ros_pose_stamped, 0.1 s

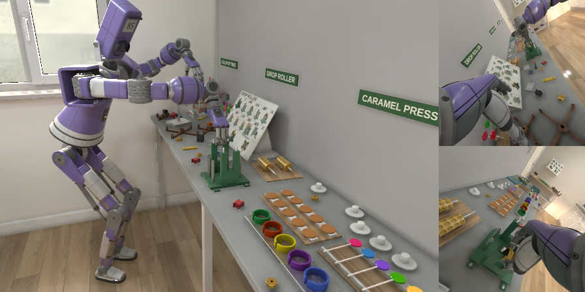R 677 -225 155, -3 6 -100, 52 -85 -7, 20, tips 15 28 124, 21 63 125, 4 63 125, -13 59 122. L 420 346 320, 0 0 -100, -76 64 0, 96, tips 15 12 123, 21 -106 124, 4 -106 125, -13 -107 122. Base. Camera 848 -1450 592, -14 93 -35, 99 15 1
right_pose: {position: {x: 0.6769, y: -0.2249, z: 0.1547}, orientation: {x: -0.962, y: -0.271, z: 0.008, w: 0.036}}
right_gripper: {position: 0.0201}
right_thumb: {thumb_x: 0.0153, thumb_y: 0.0275, thumb_z: 0.1241}
right_index: {index_x: 0.0213, index_y: 0.0627, index_z: 0.1253}
right_middle: {middle_x: 0.0038, middle_y: 0.0626, middle_z: 0.1252}
right_ring: {ring_x: -0.0128, ring_y: 0.0588, ring_z: 0.1219}
left_pose: {position: {x: 0.4196, y: 0.3458, z: 0.3201}, orientation: {x: -0.422, y: 0.907, z: 0.001, w: 0.001}}
left_gripper: {position: 0.0960}
left_thumb: {thumb_x: 0.0151, thumb_y: 0.0120, thumb_z: 0.1231}
left_index: {index_x: 0.0211, index_y: -0.1057, index_z: 0.1242}
left_middle: {middle_x: 0.0040, middle_y: -0.1062, middle_z: 0.1253}
left_ring: {ring_x: -0.0125, ring_y: -0.1069, ring_z: 0.1215}
base: {forward: 0.0000, left: 0.0000, turn_left: 0.000}

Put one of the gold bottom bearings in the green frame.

right_pose: {position: {x: 0.6768, y: -0.2250, z: 0.1345}, orientation: {x: -0.962, y: -0.270, z: 0.008, w: 0.036}}
right_gripper: {position: 0.0056}
right_thumb: {thumb_x: 0.0156, thumb_y: 0.0442, thumb_z: 0.1195}
right_index: {index_x: 0.0202, index_y: 0.0528, index_z: 0.1222}
right_middle: {middle_x: 0.0041, middle_y: 0.0582, middle_z: 0.1232}
right_ring: {ring_x: -0.0125, ring_y: 0.0567, ring_z: 0.1206}
left_pose: {position: {x: 0.4197, y: 0.3458, z: 0.3200}, orientation: {x: -0.422, y: 0.907, z: 0.001, w: 0.001}}
base: {forward: -0.0001, left: -0.0002, turn_left: 0.000}
